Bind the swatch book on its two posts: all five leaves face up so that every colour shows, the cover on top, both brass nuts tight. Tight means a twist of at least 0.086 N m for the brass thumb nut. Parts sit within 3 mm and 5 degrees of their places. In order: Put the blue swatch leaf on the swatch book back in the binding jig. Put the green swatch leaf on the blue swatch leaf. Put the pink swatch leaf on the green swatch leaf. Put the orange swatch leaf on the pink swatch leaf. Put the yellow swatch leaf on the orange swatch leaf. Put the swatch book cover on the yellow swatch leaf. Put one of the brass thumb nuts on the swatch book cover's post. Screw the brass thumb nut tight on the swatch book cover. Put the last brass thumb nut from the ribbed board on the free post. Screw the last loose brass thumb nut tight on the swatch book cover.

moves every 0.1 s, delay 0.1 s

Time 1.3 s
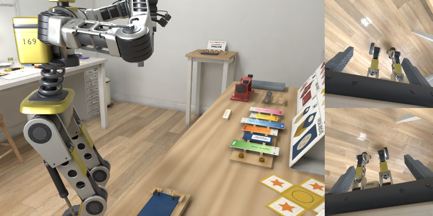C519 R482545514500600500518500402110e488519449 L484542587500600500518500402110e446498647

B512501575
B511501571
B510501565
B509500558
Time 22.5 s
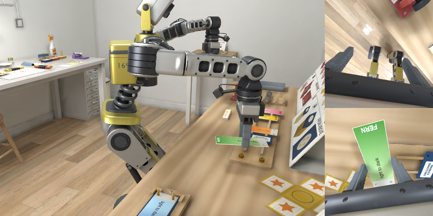C519 R556590439500600500507500600055e484528435 L561568613500600500516500401110e524524674

R467498469500482501500
R468499469500482500500
R468500469500482500500e472498509
R468500469500481500500
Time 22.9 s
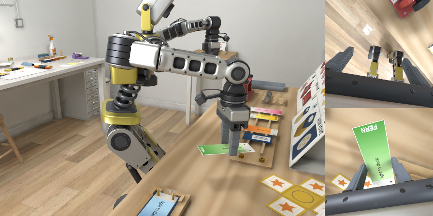C519 R542590426500600500480500598055e472524439 L561569613500600500516500401110e524524674

R468500469499481500500
R467500469499482500500
R467500469500482501500
R468500469500481501500e486504506
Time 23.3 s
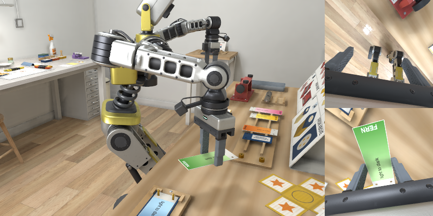C519 R528590412500600500454500589055e463524442 L561568613500600500516500401110e524524674

R468500470500481500500e486507506
R468500470500482500500
R467500469499482500500
R468501469499481500500
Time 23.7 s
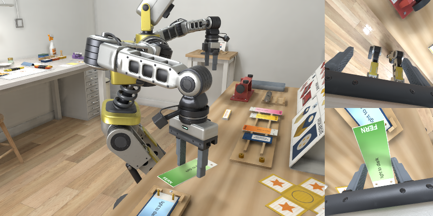C519 R513590398500600500431500572055e458526444 L561568613500600500516500401110e524524674

R468503469500481501500
R469506470500482501500
R472512473499483500500
R476516477499484500500
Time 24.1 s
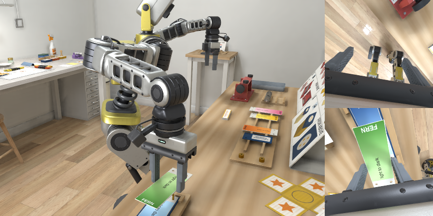C519 R500593385500600500414500551055e458529444 L561568613500600500516500401110e524524674

R486518487500490500500e502512498
R496517496500495500500e501512498
R500511499
R500505500
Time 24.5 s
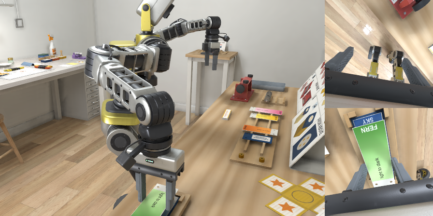C519 R496599382500600500409500542055e459533443 L561568613500600500516500401110e524524674

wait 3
R500500500
R500501500
R500503500
R500504500
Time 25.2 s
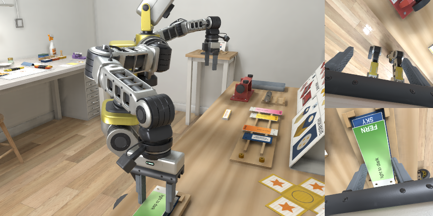C519 R496600382500600500409500542055e459534443 L561568613500600500516500401110e524524674

R500506500
R500508500
R500506500
R500502500500500500514
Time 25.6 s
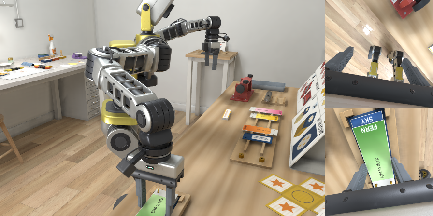C519 R496603382500600500409500542055e459535443 L561568613500600500516500401110e525524674

R500501500500500500508
hold
hold
hold
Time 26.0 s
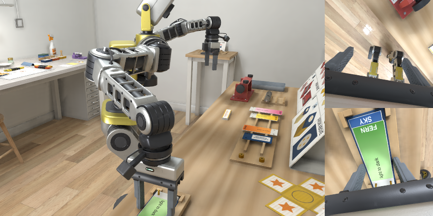C519 R496603382500600500409500542063e460535443 L561568613500600500516500401110e525524674

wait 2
R500490500500499500500
R502479502500498500500
R508473511500495500500
R515474521500492500500
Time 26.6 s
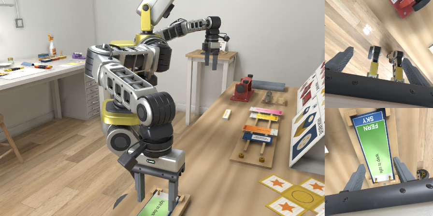C519 R498596384500600500408500538063e458531444 L561568613500600500516500401110e525524674

R522480531500489500500
R527488539500488500500e491492507
R530494543500489500500e493497505
R531498543500489500500e497499502
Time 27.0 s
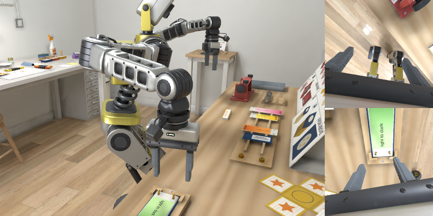C519 R509590400500600499402500522063e454527447 L561568613500600500516500401110e525524674

R531500543501489500500
R531501543501488500500
R531500544501488500500
R531500544500489499500
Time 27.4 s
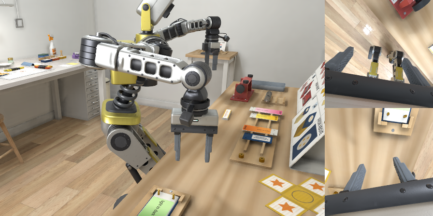C519 R522590419500600500400500504063e456526446 L561568613500600500516500401110e525524674

R531500543500489499500e515503491
R531500543501488500500e520505488
R531500543501488500500e524504487
R530500543501489500500e528505486
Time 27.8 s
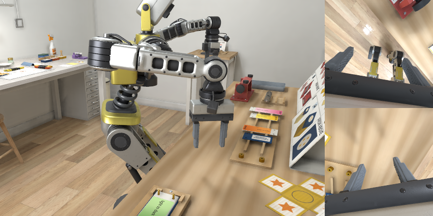C519 R536590438500600499401500487063e464527441 L561568613500600500516500401110e525524674

R531500543500489500500
R531501543500488500500
R530501543501488500500
R531500543501488500500
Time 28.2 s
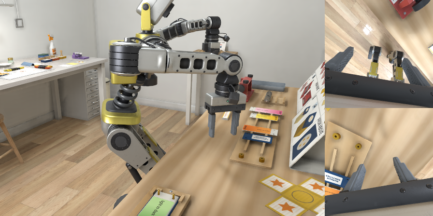C519 R549590457500600500405500470063e481529435 L561569613500600500516500401110e525524674

R531500543500489500500
R531500543500489499500
R530500543501488499500
R530500543501488500500
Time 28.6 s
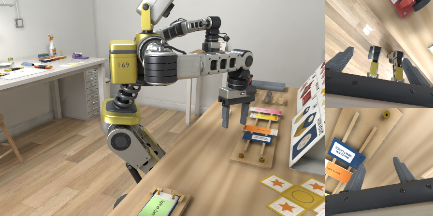C519 R563590477500600500412500453063e505536434 L561568613500600500516500401110e525524674

R531500543500489500500
R531500543500489500500
R531500543500488500500
R531500544500488499500
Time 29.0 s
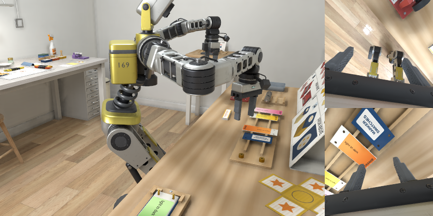C519 R576590496499600500421499438063e530543442 L561568613500600500516500401110e525524674

R531500544500489499500
R530500543500489500500e543505533
R530500543500488500500
R531499543501488499500
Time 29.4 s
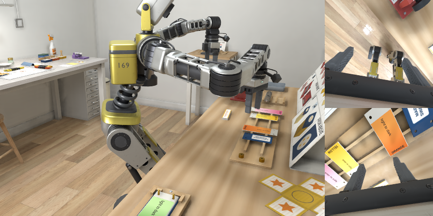C519 R590590515499600499433499426063e549547457 L561569613500600500516500401110e525524674

R530500543501488499500
R530501543500489499500
R531502543500489500500
R530504541500489499500
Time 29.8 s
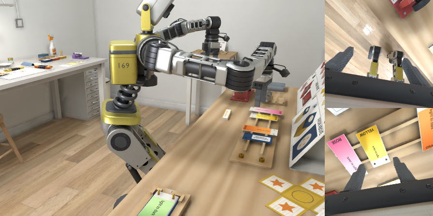C519 R603590534499600500447499415063e563547476 L561568613500600500516500401110e525524674

R526507536500490499500
R521510529500491499500
R513513517
R506515506501498499500
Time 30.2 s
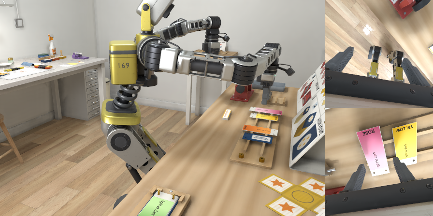C519 R612594547500600499458499409063e568547491 L561568613500600500516500401110e525524674

R502510500
hold
hold
R500500500
R500502500
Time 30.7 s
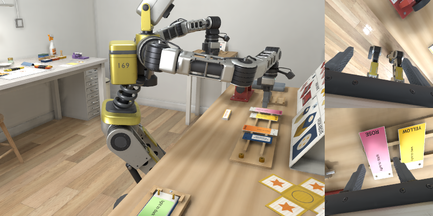C519 R612596547500600500459500409063e567549491 L561568613500600500516500401110e524524674

R500508500
R500514500
R501515499
R500513499
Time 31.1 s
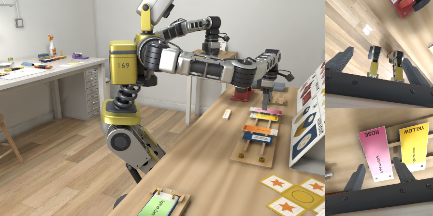C519 R612601547500600500459500409063e567551491 L561568613500600500516500401110e524524674

R500508500
R500503500
hold
R500500500500500500488
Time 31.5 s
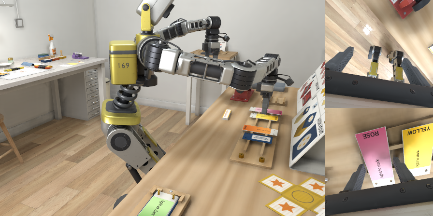C519 R613604547500600500459500409063e567552491 L561568613500600500516500401110e524524674

hold
hold
hold
R500499500500500500494
R500493500
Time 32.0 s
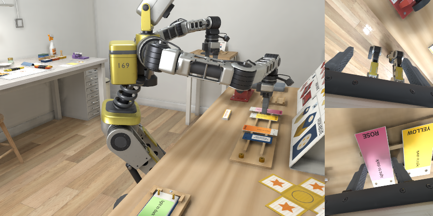C519 R613603547500600500459500409055e567552491 L561568613500600500516500401110e524524674

R500487500
R500484500
R500485500
R500491500
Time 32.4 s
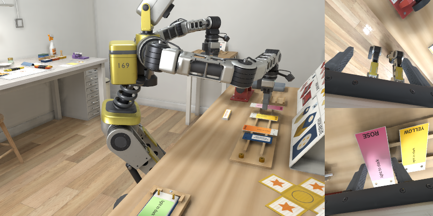C519 R613597547501600500459500409055e567549491 L561568613500600500516500401110e524524674

hold
hold
R494498492500501500500
R487495483500503500500
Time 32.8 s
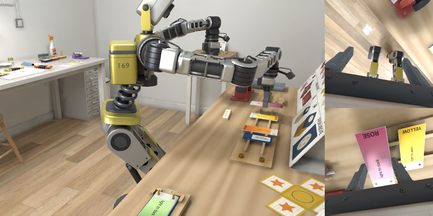C519 R612596546501600500458500409055e567548489 L561569613500600500516500401110e524524674

R481492473500506501500
R476491466500509501500
R472491461500511501500
R470492457500512501500
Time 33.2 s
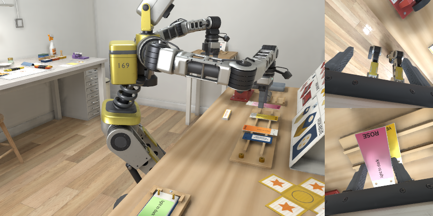C519 R602592532501600500447501415055e561548473 L561568613500600500516500401110e524524674

R469494456500512501500
R468495456500512501500
R468496456499512500500
R469497455499512501500
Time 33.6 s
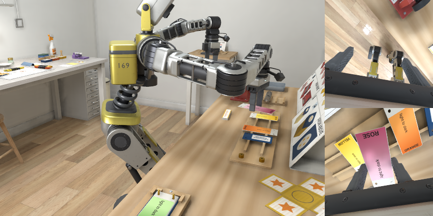C519 R588590512501600500433501426055e547547454 L561568613500600500516500401110e524524674

R469499455500512501500
R468500456500513501500
R468500456500513500500
R469500456500512500500
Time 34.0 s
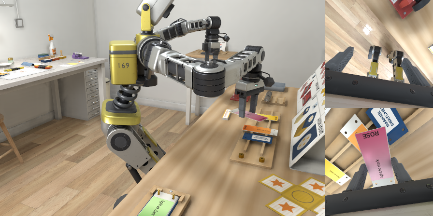C519 R574590493501600500420501440055e525542440 L561568613500600500516500401110e524524674

R469500456500512501500
R469500456500512501500
R468500456500512500500
R468500455500512500500e441485498
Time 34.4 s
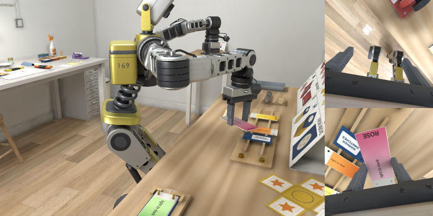C519 R560590473501600500410501456055e500534433 L561568613500600500516500401110e524524674

R469500455500512501500e445486503
R470500456500512501500e449486507
R469499456499512500500e453488511
R469499456499513500500
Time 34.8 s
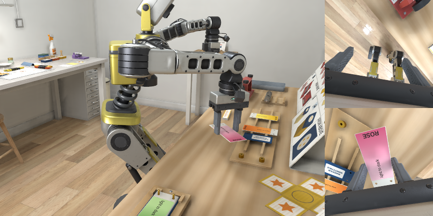C519 R547590453500600500404500473055e477528436 L561568613500600500516500401110e524524674

R469500456500513500500
R469500456500512500500
R468500456500512501500
R468500456499512501500e477500512
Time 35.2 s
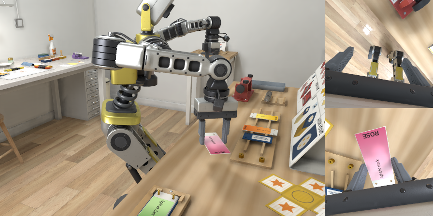C519 R533590434500600501400500492055e462525443 L561568613500600500516500401110e524524674

R469500456499512500500
R469500456500512500500
R469500456500512500500
R469500456499512500500
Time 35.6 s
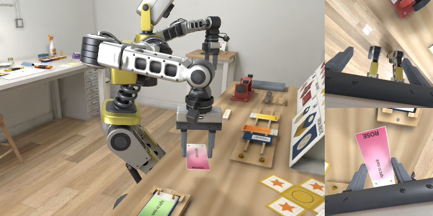C519 R519590414501600501401500511055e455525447 L561568613500600500516500401110e524524674

R469500455499512501500e497505501
R469501455499512501500e501506498
R469503456500512500500
R471506458499512500500
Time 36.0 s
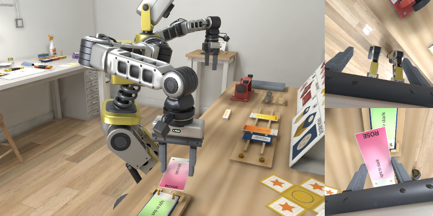C519 R505590395500600501404500529055e455527446 L561568613500600500516500401110e524524674

R475512465499511501500
R481517473499509501500
R491518484500505500500
R498517494
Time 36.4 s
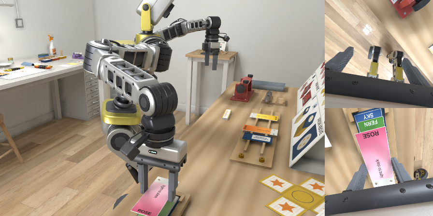C519 R497597383500600501409500541055e459531443 L561568613500600500516500401110e524524674

R501511500
R500505501499500500500
hold
R500500500
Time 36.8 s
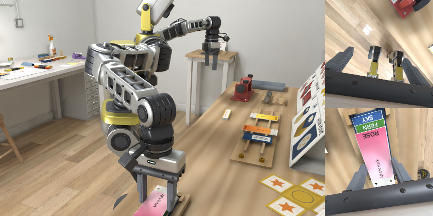C519 R497600383500600500409500541055e459532443 L561568613500600500516500401110e524524674

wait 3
R501501500
R500503500
R500504500
R500505500499500499500
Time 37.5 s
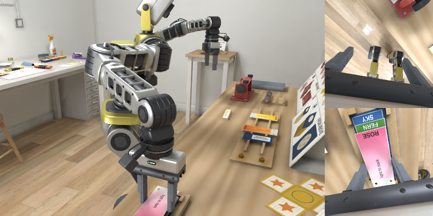C519 R497601383500600500409500541055e459532443 L561568613500600500516500401110e524524674

R500506500
R500505500
R500503500500500500514
R500501500500500500508
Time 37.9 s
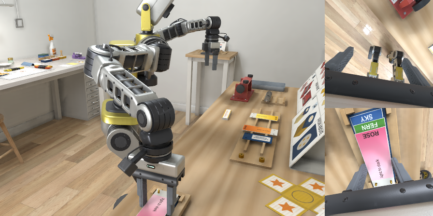C519 R497603383501600499409501541055e459533443 L561568613500600500516500401110e524524674

hold
hold
hold
hold
R500490500501502501500
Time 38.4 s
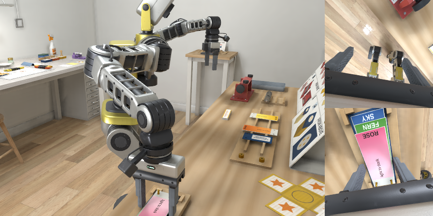C519 R497603383501600499409501541063e459533443 L561568613500600500516500401110e524524674

R502479502501504501500e499493502
R509474511500507501500e495491504
R517475521500511500500e493487506
R526481531500514500500e494485506
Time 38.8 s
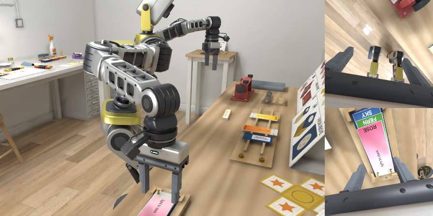C519 R501593387500600499414500551063e457529444 L561568613500600500516500401110e524524674

R532489537500516500500e496488505
R534495540501516500500e500491502
R534498541501516500500e501493501
R535500541500516499500e505495498
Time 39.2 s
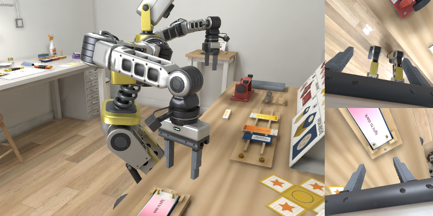C519 R515589404499600499429500570063e457524446 L561568613500600500516500401110e525524674

R535501541500516499500
R534500541501517500500
R534500541501517500500
R535500540501516500500
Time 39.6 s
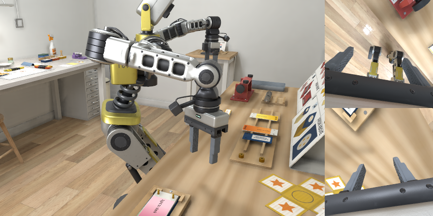C519 R530590423500600499448500586063e462522443 L561568613500600500516500401110e525524674

R535500540500516500500e523504488
R534501541500516500500
R534500541501517499500
R534500541501517499500
